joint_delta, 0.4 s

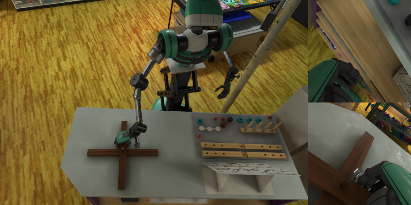R joints 36 45 -18 60 10 -89 95, 485 -608 865, 6 -1 -100, -22 -97 0, 33, tips 15 22 124, 21 70 126, 4 70 125, -12 70 122, -27 69 109. L joints -55 26 21 134 67 -53 62, 238 215 860, 12 -90 -41, -58 -40 71, 56, tips 15 -11 124, 21 -82 125, 4 -83 125, -12 -82 121, -28 -85 109. Torso joints 324. Base. Camera 1022 -663 2077, -55 23 -80, 29 95 8

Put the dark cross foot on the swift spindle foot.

R499499500500499502503485t500535487i499481494m501492498r500495499l500498500 L500500500500500500499499t500500500i500499500m500500500r500500500
